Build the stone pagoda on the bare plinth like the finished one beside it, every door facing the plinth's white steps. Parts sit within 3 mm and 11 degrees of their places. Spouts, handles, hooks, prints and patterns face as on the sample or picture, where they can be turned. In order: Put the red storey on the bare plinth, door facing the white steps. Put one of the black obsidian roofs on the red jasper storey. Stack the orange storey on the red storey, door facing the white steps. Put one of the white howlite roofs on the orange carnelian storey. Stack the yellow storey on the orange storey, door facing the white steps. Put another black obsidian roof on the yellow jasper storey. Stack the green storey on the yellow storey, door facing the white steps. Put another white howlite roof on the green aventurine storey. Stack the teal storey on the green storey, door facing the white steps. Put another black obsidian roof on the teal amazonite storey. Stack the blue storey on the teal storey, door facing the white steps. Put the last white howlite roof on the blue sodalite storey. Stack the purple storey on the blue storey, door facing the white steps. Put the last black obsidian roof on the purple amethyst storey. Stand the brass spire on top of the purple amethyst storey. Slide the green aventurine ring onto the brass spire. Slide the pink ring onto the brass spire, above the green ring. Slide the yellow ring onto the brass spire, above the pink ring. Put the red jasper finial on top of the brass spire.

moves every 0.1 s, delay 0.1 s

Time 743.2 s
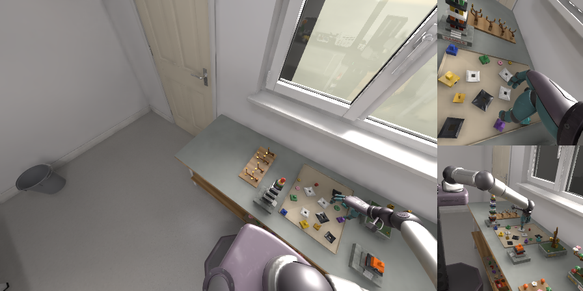C552 R653700304496600498472501596065t515507624i524587626m506587625r490540566l479539559e630605212

R471520569502518496500e508488558
R475523560501513497500e506496559
R480526547501508498500
R485528533
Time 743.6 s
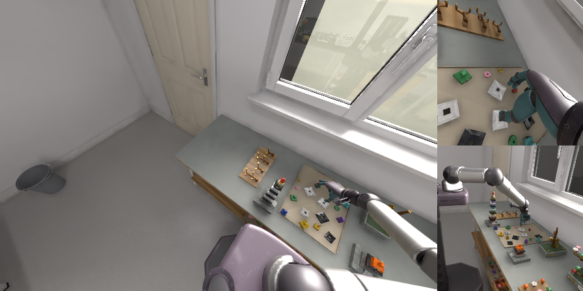C552 R645707325499600499489501599065t515507624i524587626m506587625r490540566l479539559e633603229

R491525520
R495519511
R498513504
hold
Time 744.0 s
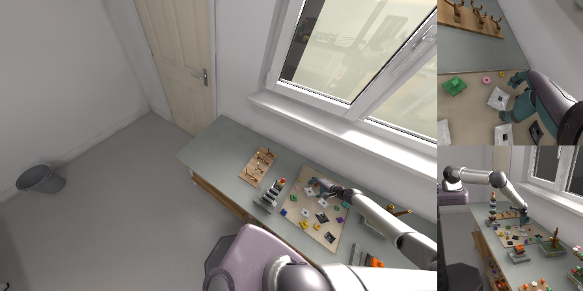C552 R643714330499600500490500600065t515507624i524587626m506587625r490540566l479539559e633607236

hold
hold
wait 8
R499505500
R499512501
